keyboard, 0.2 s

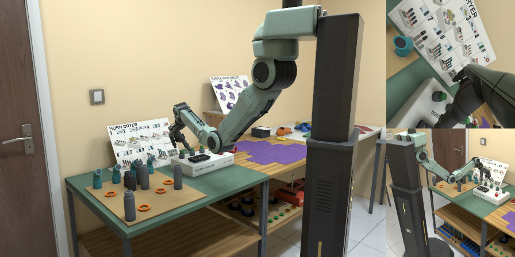R -75 447 1611, 35 93 15, -61 10 78, 83, tips 20 -13 147, 20 125 148, 8 52 89, -13 49 79. Base. Camera 584, 0 21 98, 100 2 0

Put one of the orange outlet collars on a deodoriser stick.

> a4 r13 s4 x13 thumb 0 9 1 index -1 -6 1
